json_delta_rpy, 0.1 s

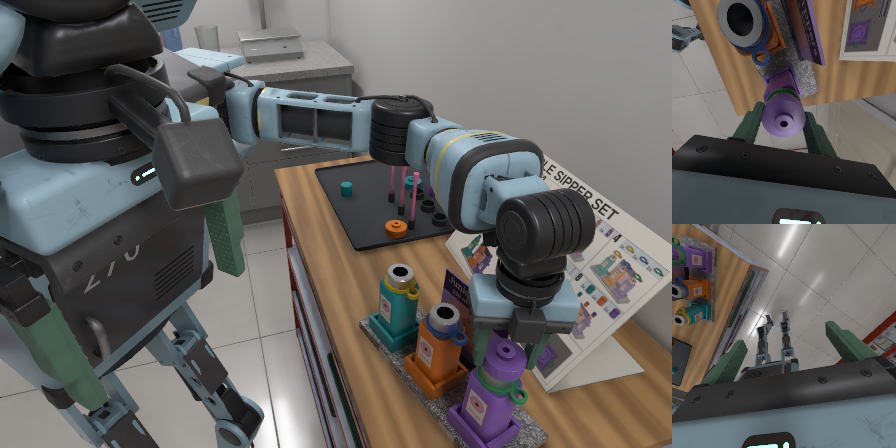R 396 -175 458, 0 0 -100, 0 -100 0, 110. L 599 125 192, 1 0 -100, 93 38 1, 54. Base. Camera 587 -290 658, -40 71 -57, 88 48 -2

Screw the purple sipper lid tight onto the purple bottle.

{"left": {"position": {"x": -0.5, "y": -0.2, "z": -2.6}, "grip": 0.40}}
